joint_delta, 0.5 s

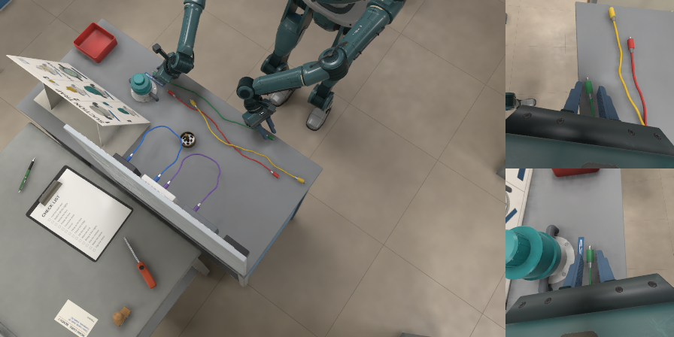R joints 75 25 -90 49 -133 87 109, 626 -366 887, 12 -61 -78, -98 -20 1, 25. L joints 84 -1 -113 51 -110 94 132, 578 123 889, 15 61 -78, 97 -25 -1, 29. Torso joints 425. Base. Camera 1127 417 2431, -25 -16 -95, -59 81 2

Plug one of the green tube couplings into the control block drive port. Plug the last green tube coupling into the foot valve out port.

R486489497471497476496500 L482494494477493483494500 B500500500
